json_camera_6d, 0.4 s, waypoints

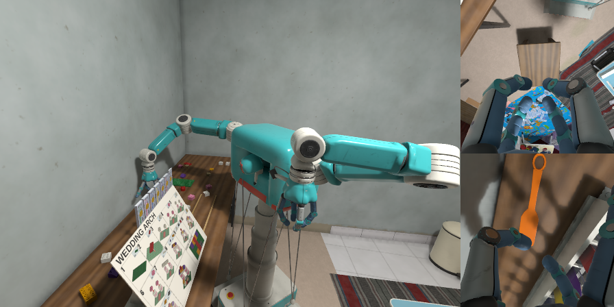R -453 214 1220, -3 95 32, 86 19 -48, 23, tips 0 -18 111, 96 0 108, 0 18 111, -93 0 111. L 170 180 560, -3 94 33, 13 -33 94, 23, tips 0 18 123, 18 0 123, 0 -18 123, -18 0 123. Base. Camera 710, 3 -94 -33
{"right": {"position": [-0.453, 0.214, 1.220], "rotation": [0.513, -0.262, 0.818, 0.858, 0.193, -0.476], "gripper": 0.023, "thumb": [0.000, -0.018, 0.111], "index": [0.096, 0.000, 0.108], "middle": [0.000, 0.018, 0.111], "ring": [-0.093, 0.000, 0.111]}, "left": {"position": [0.170, 0.180, 0.560], "rotation": [-0.991, -0.069, 0.114, 0.130, -0.325, 0.937], "gripper": 0.023, "thumb": [0.000, 0.018, 0.123], "index": [0.018, 0.000, 0.123], "middle": [0.000, -0.018, 0.123], "ring": [-0.018, 0.000, 0.123]}, "base": [0.000, 0.000, 0.000]}

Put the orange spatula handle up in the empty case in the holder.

{"right": {"position": [-0.475, 0.292, 1.243], "rotation": [0.519, -0.258, 0.815, 0.854, 0.196, -0.481], "gripper": 0.023, "thumb": [0.000, -0.018, 0.112], "index": [0.097, 0.000, 0.109], "middle": [0.000, 0.018, 0.111], "ring": [-0.096, 0.000, 0.109]}, "left": {"position": [0.170, 0.180, 0.560], "rotation": [-0.991, -0.070, 0.114, 0.130, -0.325, 0.937], "gripper": 0.023, "thumb": [0.000, 0.019, 0.123], "index": [0.018, 0.000, 0.124], "middle": [0.000, -0.018, 0.123], "ring": [-0.018, 0.000, 0.123]}, "base": [0.000, 0.000, 0.000]}
